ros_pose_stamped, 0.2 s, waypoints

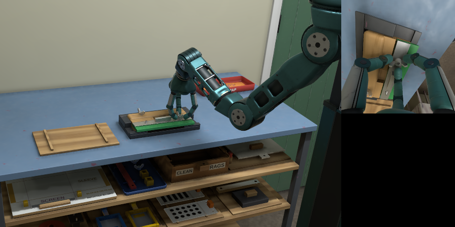R 236 -479 57, 0 0 -100, 23 97 0, 26, tips 0 -22 152, 18 10 152, -19 11 152. Base. Camera 922 876 772, -39 -82 -43, -91 40 7
pose: {position: {x: 0.2361, y: -0.4793, z: 0.0568}, orientation: {x: -0.115, y: -0.993, z: 0.000, w: 0.001}}
gripper: {position: 0.0262}
thumb: {thumb_x: 0.0000, thumb_y: -0.0216, thumb_z: 0.1518}
index: {index_x: 0.0177, index_y: 0.0102, index_z: 0.1517}
middle: {middle_x: -0.0192, middle_y: 0.0111, middle_z: 0.1520}
base: {forward: 0.0000, left: 0.0000, turn_left: 0.000}

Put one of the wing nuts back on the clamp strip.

pose: {position: {x: 0.2356, y: -0.4796, z: 0.0563}, orientation: {x: -0.109, y: -0.994, z: 0.001, w: 0.000}}
gripper: {position: 0.0379}
thumb: {thumb_x: 0.0000, thumb_y: -0.0266, thumb_z: 0.1528}
index: {index_x: 0.0242, index_y: 0.0136, index_z: 0.1518}
middle: {middle_x: -0.0227, middle_y: 0.0127, middle_z: 0.1521}
base: {forward: 0.0002, left: 0.0000, turn_left: -0.001}
